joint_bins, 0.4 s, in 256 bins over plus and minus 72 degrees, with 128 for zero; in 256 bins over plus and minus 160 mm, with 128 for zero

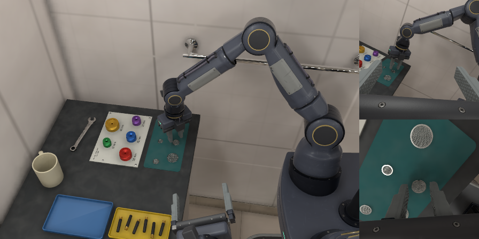R joints 13 40 4 88 -28 52 66, 515 -307 32, 0 0 -100, -86 -52 0, 31. L joints 8 21 -3 106 67 82 69, 438 90 303, 6 -100 -7, -95 -8 30, 110. Torso joints 520. Camera 468 543 1076, 2 -67 -75, -100 -3 -1

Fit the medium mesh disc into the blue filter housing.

128 131 127 129 127 124 129 73 128 128 128 128 128 128 128 255 128
